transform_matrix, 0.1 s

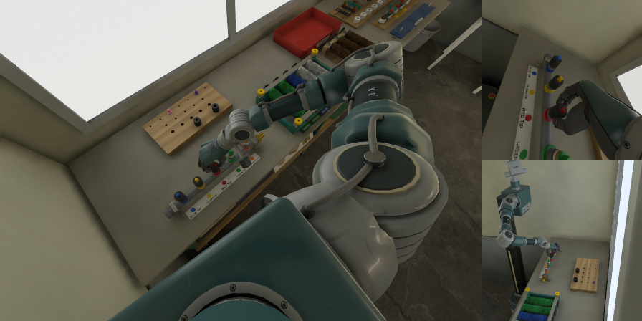R 372 -108 110, 1 1 -100, 30 95 1, 24, tips 14 26 124, 24 66 125, 6 65 125, -10 43 56, -22 42 51. Base. Head -34 66. Camera 102 -40 753, 33 -23 -91, -57 -82 0
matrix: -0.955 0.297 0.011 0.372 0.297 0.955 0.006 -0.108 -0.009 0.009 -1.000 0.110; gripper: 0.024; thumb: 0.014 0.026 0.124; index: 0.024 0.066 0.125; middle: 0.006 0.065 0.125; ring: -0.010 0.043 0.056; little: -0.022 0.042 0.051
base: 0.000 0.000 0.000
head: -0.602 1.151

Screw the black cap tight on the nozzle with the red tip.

matrix: -0.879 0.477 0.013 0.372 0.477 0.879 0.002 -0.107 -0.011 0.008 -1.000 0.110; gripper: 0.009; thumb: 0.017 0.041 0.121; index: 0.023 0.061 0.124; middle: 0.006 0.061 0.123; ring: -0.011 0.042 0.056; little: -0.021 0.041 0.051
